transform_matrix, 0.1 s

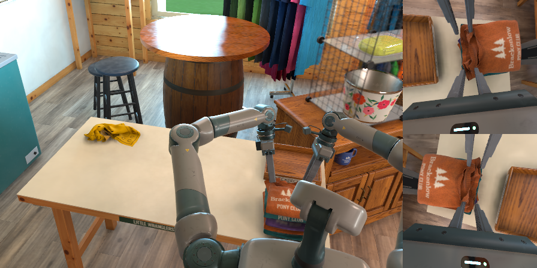R 642 -44 110, -27 22 -94, 96 7 -26, 29. L 633 89 110, -24 -26 -94, -96 -6 26, 29. Base. Camera -525 129 1045, 82 18 -55, 23 -97 2
right matrix: -0.004 0.964 -0.266 0.642 0.973 0.065 0.223 -0.044 0.232 -0.258 -0.938 0.110; gripper: 0.029
left matrix: 0.122 -0.964 -0.238 0.633 -0.965 -0.059 -0.256 0.089 0.233 0.261 -0.937 0.110; gripper: 0.029
base: 0.000 0.000 0.000

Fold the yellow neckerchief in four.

right matrix: -0.032 0.988 -0.152 0.663 0.969 0.068 0.236 -0.042 0.244 -0.140 -0.960 0.114
left matrix: 0.103 -0.987 -0.124 0.654 -0.965 -0.069 -0.251 0.091 0.240 0.145 -0.960 0.113
